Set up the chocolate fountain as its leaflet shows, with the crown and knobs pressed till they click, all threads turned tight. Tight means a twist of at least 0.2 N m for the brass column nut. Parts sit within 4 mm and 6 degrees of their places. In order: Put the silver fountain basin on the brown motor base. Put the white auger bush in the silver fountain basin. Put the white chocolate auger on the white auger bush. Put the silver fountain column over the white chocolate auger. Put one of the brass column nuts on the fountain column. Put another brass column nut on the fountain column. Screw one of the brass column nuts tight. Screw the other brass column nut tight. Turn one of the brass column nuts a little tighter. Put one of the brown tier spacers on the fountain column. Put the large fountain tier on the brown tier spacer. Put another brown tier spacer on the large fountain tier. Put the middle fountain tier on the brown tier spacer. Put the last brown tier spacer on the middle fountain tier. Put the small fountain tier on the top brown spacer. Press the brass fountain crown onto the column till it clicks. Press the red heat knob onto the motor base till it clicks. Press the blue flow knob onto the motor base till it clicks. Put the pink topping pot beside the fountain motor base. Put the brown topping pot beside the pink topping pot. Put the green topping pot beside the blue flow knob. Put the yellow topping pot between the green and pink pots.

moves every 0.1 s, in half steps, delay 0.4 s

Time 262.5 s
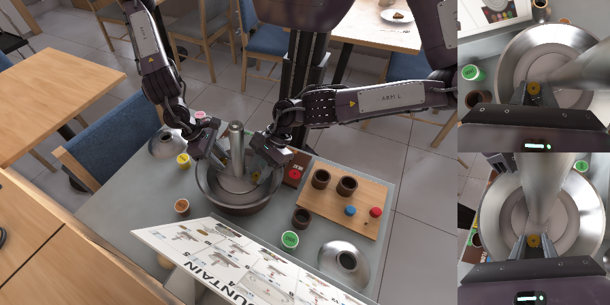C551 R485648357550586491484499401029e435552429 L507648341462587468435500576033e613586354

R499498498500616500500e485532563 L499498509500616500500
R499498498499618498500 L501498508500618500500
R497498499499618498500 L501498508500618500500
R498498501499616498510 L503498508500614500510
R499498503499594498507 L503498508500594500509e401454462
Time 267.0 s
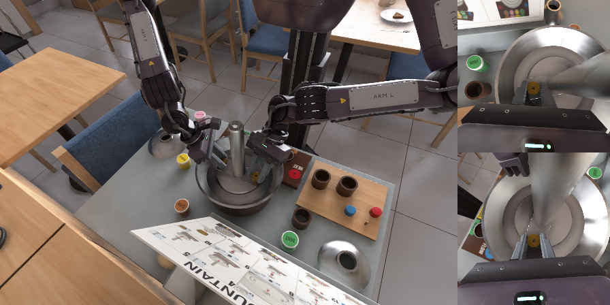C551 R485648357550586495490500400026e437551426 L507648341464587465430500571025e611583350

hold
R503498503
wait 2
R503496501500524500500 L500500504500524500500
R504498500500552500500 L500500504500554500500
R504498499500582500500e470524569 L498500505500584500500
R502498499500604500500 L498500507500604500500
R501498497499616498500 L501500508498614501500
R500498500499618498500 L501500508498616501500
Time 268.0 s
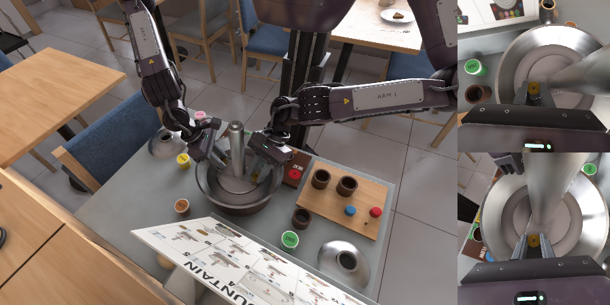C551 R485648357548587488478499403026e435552429 L507648341460587470440500580025e612582349

R498498501499618498500 L503500508500618500500
R499498503499614498510 L505500507498614501510
R500498504499594498507 L504500505498592501509
R501496504497564499500 L503500503500562500500
R503496503497512499500 L503500501498510501500e478482491
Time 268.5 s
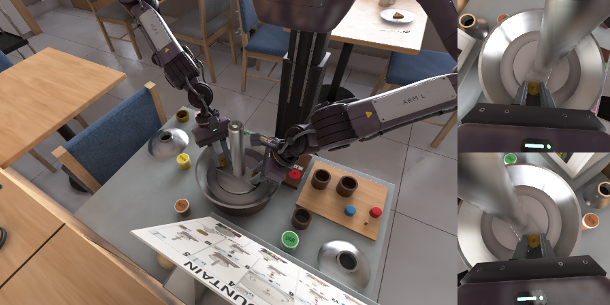C551 R484648356510587452403499478026e431562446 L507648343456586524546499589024e609568340

R503498503500462500500 L501498502497462499500
R503500503500424500500 L501498502497422499500
R505500502500400500500 L498500501500398500500e589542533
R505498502500388500500 L499498496500388500500
R505498502499382498500 L498498494500384500500
